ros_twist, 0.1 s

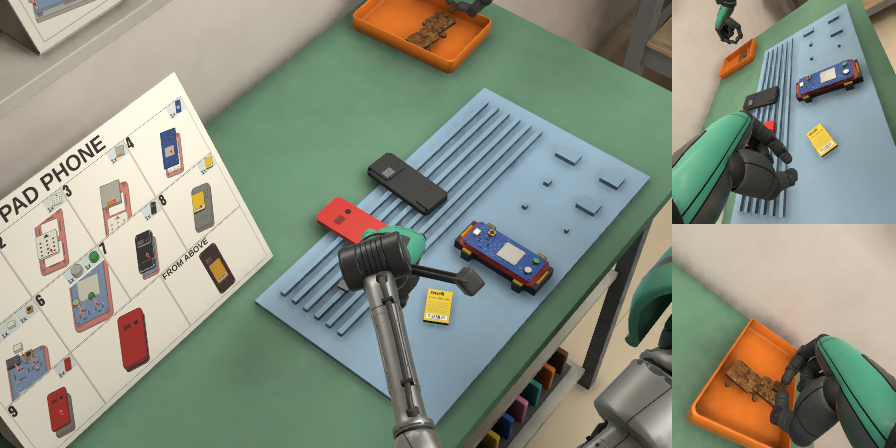R 699 -323 70, 22 1 -98, 98 3 22, 1, tips 18 34 107, 18 56 108, 6 44 66, -10 42 59, -21 41 53. L 407 193 89, 0 0 -100, -42 91 0, 0, tips 15 -36 125, 16 -58 125, 6 -44 75, -10 -40 66, -22 -39 59. Base. Camera -29 835 1180, 41 -48 -78, -77 -64 -1

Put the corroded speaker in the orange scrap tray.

right_twist: {linear: {x: 0.049, y: -0.048, z: -0.105}, angular: {x: 0.01, y: -0.04, z: -0.40}}
right_gripper: {position: 0.001}
right_thumb: {thumb_x: 0.000, thumb_y: 0.000, thumb_z: 0.000}
right_index: {index_x: 0.000, index_y: 0.000, index_z: 0.000}
right_middle: {middle_x: 0.000, middle_y: 0.000, middle_z: 0.000}
right_ring: {ring_x: 0.000, ring_y: 0.000, ring_z: 0.000}
right_little: {little_x: 0.000, little_y: 0.000, little_z: 0.000}
left_twist: {linear: {x: 0.000, y: 0.000, z: 0.000}, angular: {x: 0.00, y: 0.00, z: 0.00}}
left_gripper: {position: 0.000}
left_thumb: {thumb_x: 0.000, thumb_y: 0.000, thumb_z: 0.000}
left_index: {index_x: 0.000, index_y: 0.000, index_z: 0.000}
left_middle: {middle_x: 0.000, middle_y: 0.000, middle_z: 0.000}
left_ring: {ring_x: 0.000, ring_y: 0.000, ring_z: 0.000}
left_little: {little_x: 0.000, little_y: 0.000, little_z: 0.000}
cmd_vel: {linear: {x: 0.000, y: 0.000}, angular: {z: 0.00}}
